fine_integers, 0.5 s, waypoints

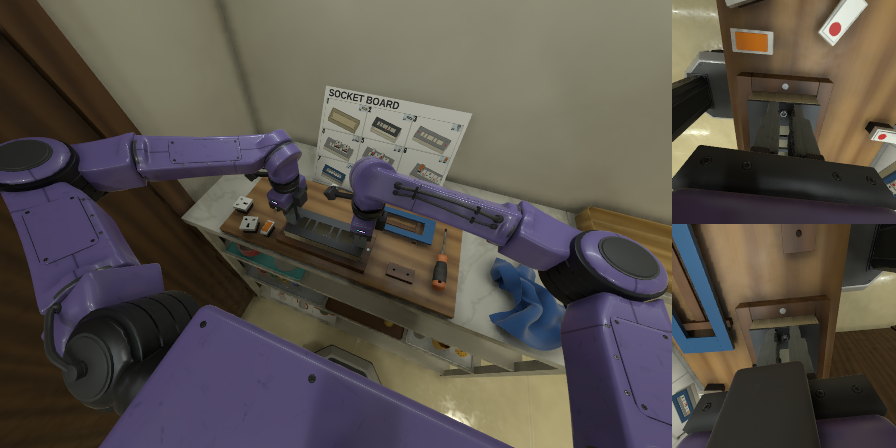R 424 79 83, 0 0 -100, -100 -9 0, 16. L 424 277 84, 0 0 -100, 99 -11 0, 16. Base. Head 22 55. Camera 117 27 585, 53 21 -82, 37 -93 0
42362,7917,8348,-23175,21188,21,1578,42404,27675,8358,-23394,-20926,57,1582,0,0,0,3826,9596

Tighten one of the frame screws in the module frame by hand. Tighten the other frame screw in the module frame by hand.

42350,7923,8331,-17626,25986,45,83,42411,27657,8348,-27629,-14878,51,0,3,0,0,3829,9595
